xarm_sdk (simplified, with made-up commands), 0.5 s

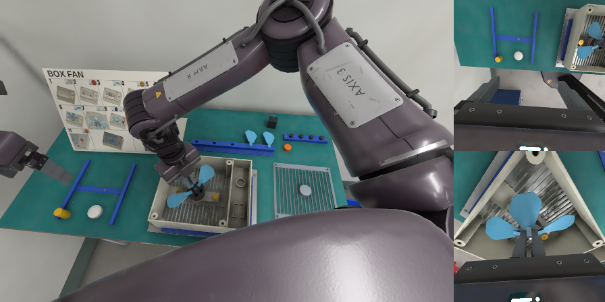R 378 12 102, -23 -11 -97, 46 -89 0, 9. L 400 287 298, 0 -1 -100, -42 -91 0, 110. Base. Camera 121 -20 651, 50 -17 -85, -32 -95 0
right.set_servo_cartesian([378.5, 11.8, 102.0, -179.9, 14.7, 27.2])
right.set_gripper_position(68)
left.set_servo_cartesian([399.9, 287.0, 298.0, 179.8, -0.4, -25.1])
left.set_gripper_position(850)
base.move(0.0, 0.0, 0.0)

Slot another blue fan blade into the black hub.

right.set_servo_cartesian([378.5, 11.8, 88.7, -180.0, 14.9, 27.2])
right.set_gripper_position(0)
left.set_servo_cartesian([399.7, 287.1, 298.0, 179.8, -0.3, -25.1])
base.move(0.0, -0.1, 0.0)
